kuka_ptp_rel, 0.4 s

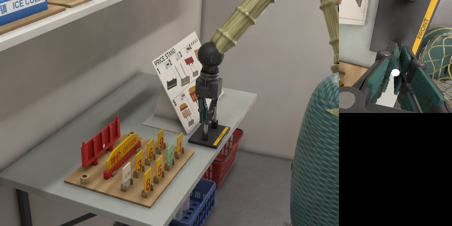R joints 157 19 22 129 -40 -42 132, 552 -149 104, 1 1 -100, -100 -7 -1, 8. Torso joints 499. Base. Camera -29 1239 866, 42 -79 -45, -88 -47 2

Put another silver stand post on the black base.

PTP_REL {A1 -0.01, A2 0.01, A3 0.01, A4 -0.07, A5 0.06, A6 -0.04, A7 -0.07}
GRIP(38.8)
